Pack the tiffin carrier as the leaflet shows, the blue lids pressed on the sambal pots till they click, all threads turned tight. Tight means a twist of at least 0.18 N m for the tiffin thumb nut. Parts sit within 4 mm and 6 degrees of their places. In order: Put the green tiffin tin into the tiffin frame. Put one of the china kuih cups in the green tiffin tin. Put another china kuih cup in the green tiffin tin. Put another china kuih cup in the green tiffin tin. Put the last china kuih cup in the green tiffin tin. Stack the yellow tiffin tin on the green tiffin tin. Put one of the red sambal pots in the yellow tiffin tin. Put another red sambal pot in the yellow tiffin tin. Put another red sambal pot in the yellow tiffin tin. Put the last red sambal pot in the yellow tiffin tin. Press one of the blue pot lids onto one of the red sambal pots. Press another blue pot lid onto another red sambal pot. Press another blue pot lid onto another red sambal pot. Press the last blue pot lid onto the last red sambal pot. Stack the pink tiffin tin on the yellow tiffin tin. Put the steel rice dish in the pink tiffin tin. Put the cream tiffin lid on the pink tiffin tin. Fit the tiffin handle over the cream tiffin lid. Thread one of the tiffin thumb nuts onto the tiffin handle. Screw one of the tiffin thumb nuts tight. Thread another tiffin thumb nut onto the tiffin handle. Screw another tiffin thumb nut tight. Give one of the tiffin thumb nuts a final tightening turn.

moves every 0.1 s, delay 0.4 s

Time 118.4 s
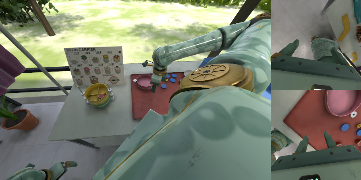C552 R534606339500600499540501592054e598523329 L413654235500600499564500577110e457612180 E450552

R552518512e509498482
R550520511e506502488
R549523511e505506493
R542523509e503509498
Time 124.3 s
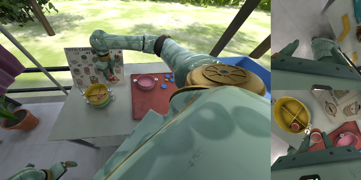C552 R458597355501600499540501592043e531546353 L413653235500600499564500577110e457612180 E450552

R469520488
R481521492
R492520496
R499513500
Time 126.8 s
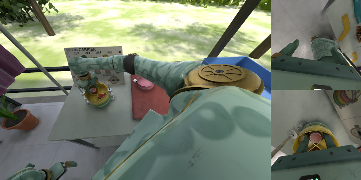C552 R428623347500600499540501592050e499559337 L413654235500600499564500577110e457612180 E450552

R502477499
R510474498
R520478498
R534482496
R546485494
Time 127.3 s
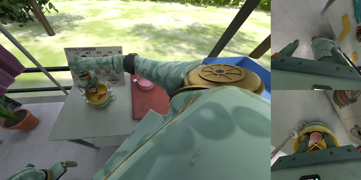C552 R427621347500600499540501592050e499558338 L413654235500600499564500577110e457612180 E450552

R553488493
R555491492
R556493492
R556494492
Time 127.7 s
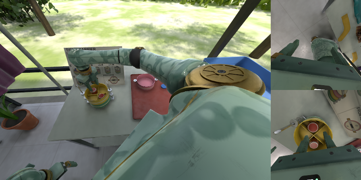C552 R436611346500600500540500592050e508554344 L413654235500600499564500577110e458612180 E450552

R556496493
R556498494
R556499495
R556500495499500500504
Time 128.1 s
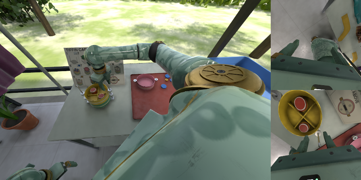C552 R458607343500600500540500592050e530552352 L413654235500600499564500577110e457612180 E450552

R556501495
R556502495500499499500
R556502495
R556503496
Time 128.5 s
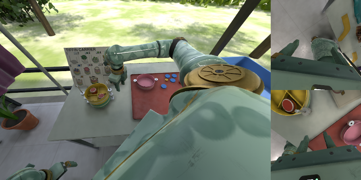C552 R481606340500600500540500592050e553548352 L413654235500600499564500577110e457612180 E450552

R556504496
R555505496
R554505496
R554505496
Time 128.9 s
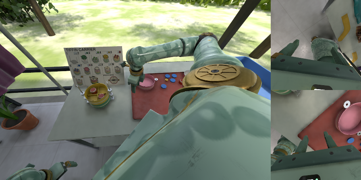C552 R505606338500600500539500592054e577541345 L413654235500600499564500577110e457612180 E450552

R555506496e531471457
R554507495e527475456
R554508493e522478456
R554509492e517480458
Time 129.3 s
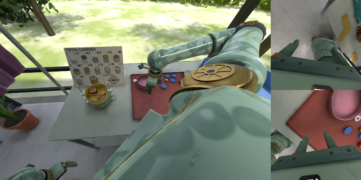C552 R529608337500600499539501592054e596527331 L413653235500600499564500577110e457612180 E450552

R553510490e513484460
R552512487e510488463
R548516483e508494467
R544520479e507499472
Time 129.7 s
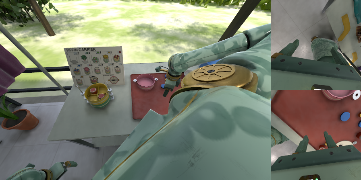C552 R552612335499600499539501592054e608516312 L413654235500600499564500577110e457612180 E450552

R537522478e505500481
R530522481e501499495
R518521488
R507519495499500500500
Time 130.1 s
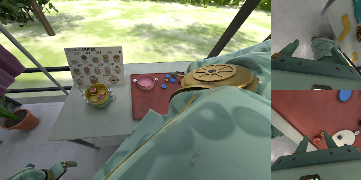C552 R574617329499600499540501592054e613511296 L413654235500600499564500577110e457612180 E450552

R501511499
R501503500
hold
hold
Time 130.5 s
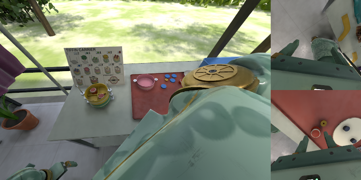C552 R587627321500600500540501592054e614512292 L413654235500600499564500577110e457612180 E450552

R500505499
R500510497501500499500
R500512498
R501510499
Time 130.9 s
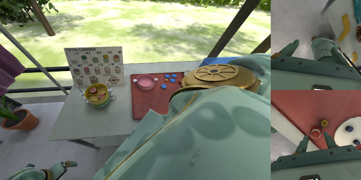C552 R587630321499600499540501592054e614514293 L413654235500600499564500577110e457612180 E450552

R501509500
R500508500
R499505500
hold
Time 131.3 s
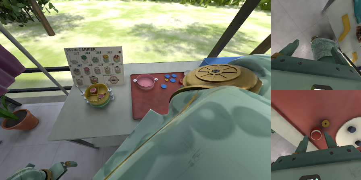C552 R587633320500600500539500592054e615517294 L413654235500600499564500577110e457612180 E450552

hold
R500500500500500500486
hold
hold
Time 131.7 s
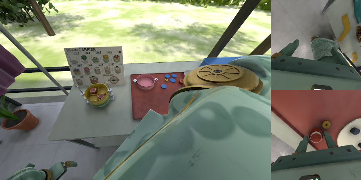C552 R587637320500600500539500592054e615520295 L413654235500600499564500577110e457612180 E450552

hold
hold
hold
R500489500e500491493
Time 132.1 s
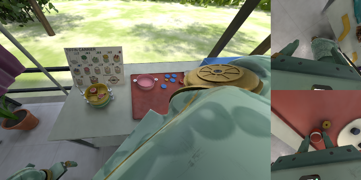C552 R587637320500600500539500592043e615520295 L413654235500600499564500577110e457612180 E450552

R499478500e498483490
R490476502500499500500e497483496
R479478507500497500500e497489504
R466481513500495500500e496497514
R456482516500494500500e494503524
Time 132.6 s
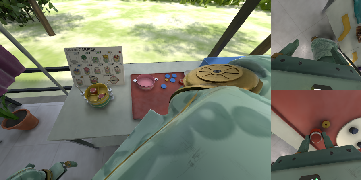C552 R587634320500600500540500592043e615519294 L413653235500600499564500577110e457612180 E450552

R451483517500493500500e492508530
R448483518500493501500e489511535
R448485518500493501500e486515538
R449486518500493500500e484518539
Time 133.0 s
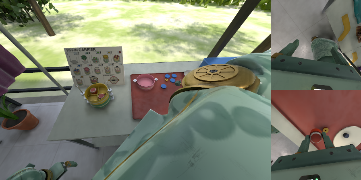C552 R576625324501600500535500594043e613514296 L413654235500600499564500577110e457612180 E450552

R448487518500493500500e479521541
R448487518500493501500e475521540
R448487518500493501500e473523538
R448486518501492501500
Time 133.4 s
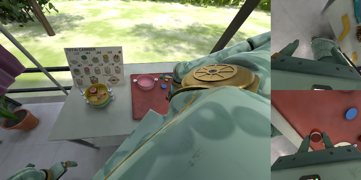C552 R554618332501600499524501597043e609518310 L413654235500600499564500577110e457612180 E450552

R448486518501492500500
R448486517500492500500
R448485517500491500500
R448485517501490501500
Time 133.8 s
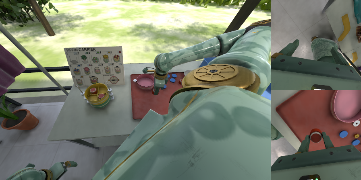C552 R532612340500600499514501599043e599527328 L413654235500600499564500577110e457612180 E450552

R448484517501490501500
R449484517500490500500e453510520
R449484516500489500500e450505517
R449484515501488500500
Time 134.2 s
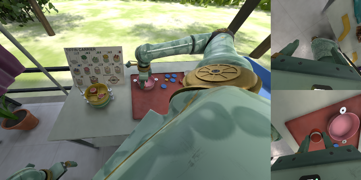C552 R509606347501600499500501600043e583537342 L413653235500600499564500577110e457612180 E450552

R448485512501487500500
R447487509501485501500
R446492503500483501500
R446497496500482501500
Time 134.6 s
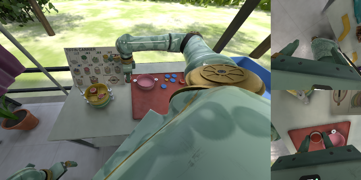C552 R487600355501600498484502599043e562543351 L413654235500600499564500577110e457612180 E450552

R450504488501481501500
R455511483501481501500
R463518482501483501500
R471522484501486501500
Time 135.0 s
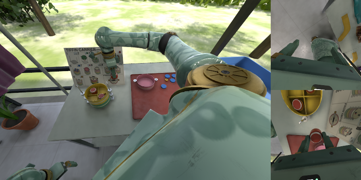C552 R464595357501600498462502592043e539544354 L413654235500600499564500577110e457612180 E450552

R483524490500491500500
R494523496
R500515500
hold
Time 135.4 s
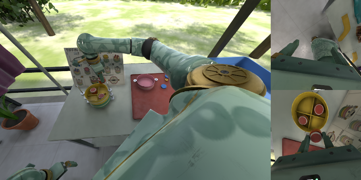C552 R446601351501600499439501579043e519548350 L413654235500600499564500577110e457612180 E450552

R501500500
hold
R501501500
R500504500
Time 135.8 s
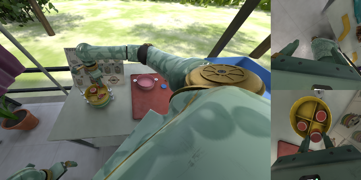C552 R442608349501600499435502576043e515553347 L413654235500600499564500577110e457612180 E450552

R500508500
R500512500
R500516500
R500520500
R501523500
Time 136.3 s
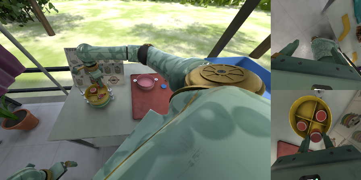C552 R442609349501600499435502576043e515554347 L413654235500600499564500577110e457612180 E450552

R501520500
R500515499
R500508499
R500503499500499500510
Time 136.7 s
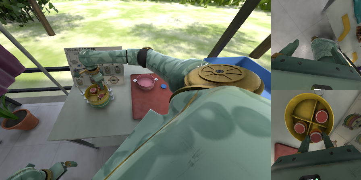C552 R442616349501600498435502576043e514557346 L413654235500600499564500577110e457612180 E450552

R500499500500499501507
hold
hold
hold
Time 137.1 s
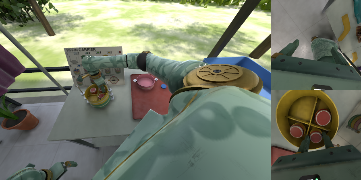C552 R442623349501600499435502576043e514561345 L413654235500600499564500577110e457612180 E450552

hold
R501487500
R502474501
R510469507
R520471515
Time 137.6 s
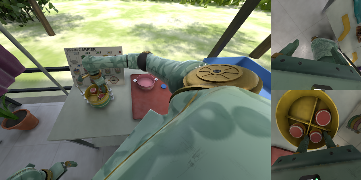C552 R442623349500600498434501575050e515561345 L413654235500600499564500577110e457612180 E450552

R531475524500501499500
R539480528
R546486525
R551490520500500500504
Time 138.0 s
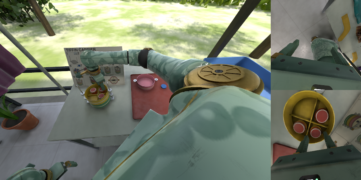C552 R444615350500600499434501575050e517557347 L413654235500600499564500577110e457612180 E450552

R555494515
R555497511
R555499509
R555500507500500499500
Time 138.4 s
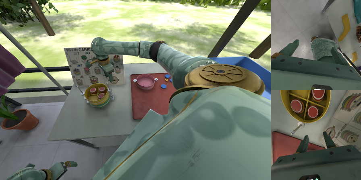C552 R460606361500600499435501576050e532551352 L413654235500600499564500577110e457612180 E450552

R556500506
R556500505
R556501505
R556502505
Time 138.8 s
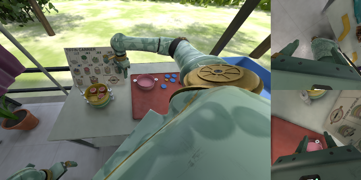C552 R483604366500600499435500576054e554548352 L413654235500600499564500577110e457612180 E450552

R556503506
R557504506
R556504506500499499500
R555505506
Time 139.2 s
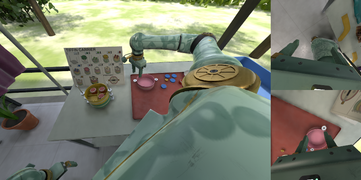C552 R507604369500600499435500576054e575541346 L413654235500600499564500577110e457612180 E450552

R555506507
R556507507e520486478
R555508507
R554509508
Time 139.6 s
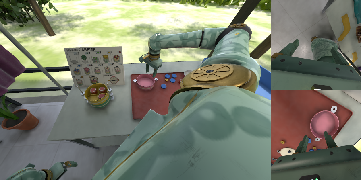C552 R531606372500600499435501576054e591531336 L413654235500600499564500577110e457612180 E450552

R554510508
R554511508
R554512509
R554513509
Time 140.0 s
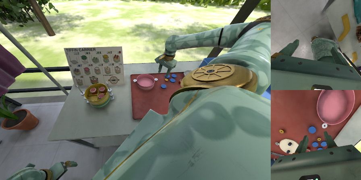C552 R555609375500600499435501576054e600524327 L413654235500600499564500577110e457612180 E450552

R552515508
R550517508
R539517507
R528518505
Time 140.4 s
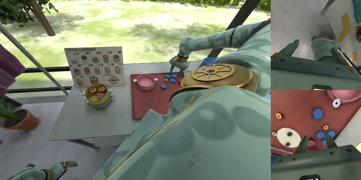C552 R578614379500600499435501576054e603522322 L413654235500600499564500577110e457612180 E450552

R514520502
R505520501
R500513500
hold
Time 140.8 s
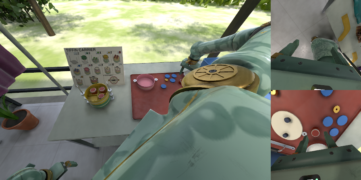C552 R599621382500600499435500576054e603525322 L413654235500600499564500577110e457612180 E450552

hold
hold
R497508501
R495516501499500500500
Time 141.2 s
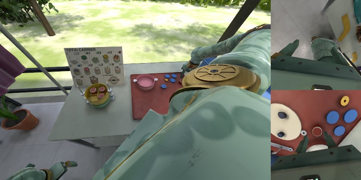C552 R603629383500600500435500576054e601529326 L413654235500600499564500577110e457612180 E450552

R496516501
R499512501
R499510500
R500508499
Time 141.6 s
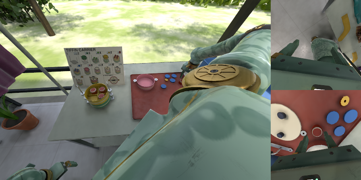C552 R602630383500600500435500576054e600530326 L413654235500600499564500577110e457612180 E450552

hold
hold
hold
R500500500500500501486
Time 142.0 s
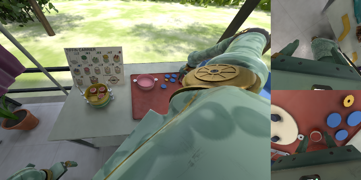C552 R601636383500600499435501576054e597533330 L413654235500600499564500577110e457612180 E450552

R500500500
hold
hold
hold
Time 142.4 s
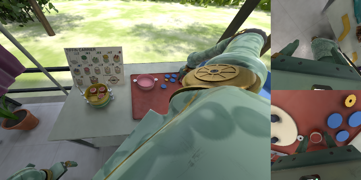C552 R601637383500600499435501576054e597533330 L413654235500600499564500577110e457612180 E450552

hold
R500489500
R499479499
R491477495e512489485
R480480491e511490486
R467482487
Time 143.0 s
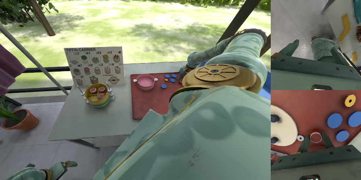C552 R601637383500600499435501576043e597533330 L413654235500600499564500577110e457612180 E450552

R457482483500500500500
R451483480
R449485479
R449487479
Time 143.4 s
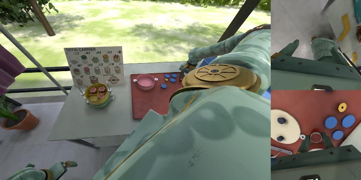C552 R597628381500600499435501576043e602528325 L413653235500600499564500577110e457612180 E450552

R449488479
R448488478e497502505
R448488478
R448488479
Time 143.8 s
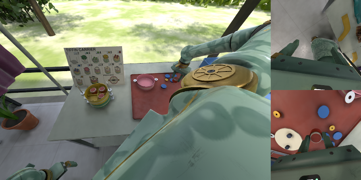C552 R577621373500600499435501576043e603523322 L413654235500600499564500577110e457612181 E450552

R448489478
R448489479
R448488479
R449489480
